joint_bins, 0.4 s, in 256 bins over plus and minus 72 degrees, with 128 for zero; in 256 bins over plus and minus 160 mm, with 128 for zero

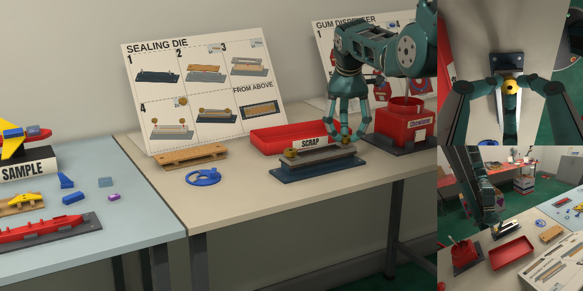R joints 35 18 75 -13 -62 -157, 432 -270 71, -7 9 -99, -56 82 11, 23, tips 0 -20 153, 17 10 153, -17 10 152. Torso joints 810. Base. Camera -109 801 517, 61 -70 -37, -76 -65 -4

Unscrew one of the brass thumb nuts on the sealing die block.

126 129 126 115 122 155 48 128 116 133 141 137 134 116 136 134 128 128 128 128
